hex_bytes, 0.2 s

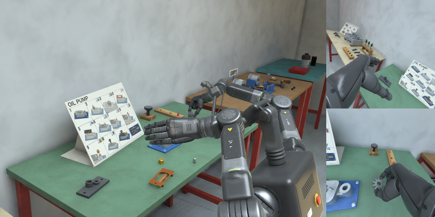R 190 605 1673, -36 91 -21, -50 0 87, 17, tips 15 24 124, 16 66 125, 7 45 63, -10 43 56, -22 42 51. L 21 405 959, -50 49 71, 86 16 49, 96, tips 15 12 123, 21 -106 124, 4 -106 125, -13 -107 122, -28 -104 102. Base. Camera 714, 2 33 94, 100 -5 0

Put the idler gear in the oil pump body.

97376C8478C480C668FA8800800800800800800800800800800800800800800800800800800800800800000800800800800800800800800800800800800800800800800800800
